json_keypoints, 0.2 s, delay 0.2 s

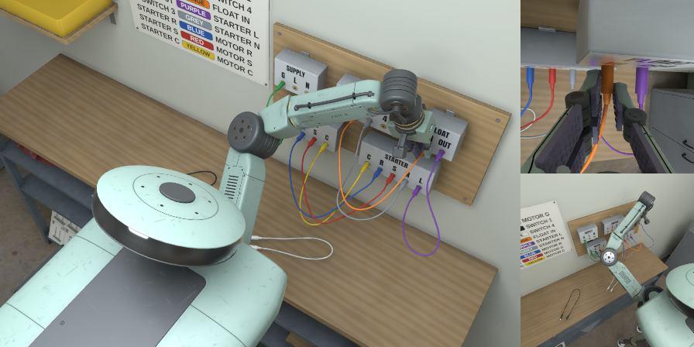R 704 -232 404, 37 -23 -90, 3 -97 26, 10. Base. Camera -239 -437 1410, 52 37 -77, 56 -83 -1
{"arm": {"points": [659.3, -205.2, 512.5, 703.3, -217.7, 400.5, 704.3, -247.1, 408.3]}, "base": [0.0, 0.0, 0.000]}

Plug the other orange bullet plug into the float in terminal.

{"arm": {"points": [660.9, -205.3, 510.4, 707.4, -223.2, 400.7, 708.1, -242.5, 406.0]}, "base": [0.4, -0.1, 0.000]}
